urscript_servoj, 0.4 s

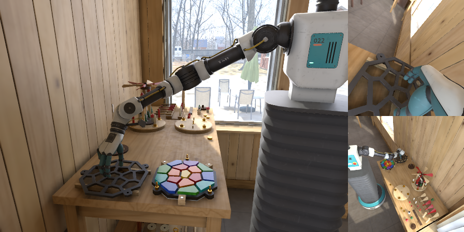R joints -5 63 58 95 -41 -44, 329 -679 53, 0 0 -100, 100 -2 0, 71, tips 15 4 125, 23 90 125, 6 90 126, -10 40 66, -21 39 59. Torso joints 461. Base. Camera 933 -184 489, -89 -36 -29, -37 93 0
servoj([-0.0819, 1.1014, 1.0065, 1.6599, -0.7237, -0.7620])
rq_move(67)
set_thumb([0.015, 0.004, 0.125])
set_index([0.023, 0.090, 0.125])
set_middle([0.006, 0.090, 0.126])
set_ring([-0.010, 0.040, 0.066])
set_little([-0.021, 0.039, 0.059])
set_torso([0.461])
set_base([0.000, 0.000, 0.0000])

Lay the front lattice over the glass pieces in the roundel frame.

servoj([-0.0123, 1.0495, 0.9327, 1.6272, -0.7410, -0.8246])
rq_move(88)
set_thumb([0.015, 0.007, 0.125])
set_index([0.023, 0.085, 0.125])
set_middle([0.006, 0.085, 0.126])
set_little([-0.021, 0.040, 0.059])
set_base([0.000, 0.000, 0.0002])
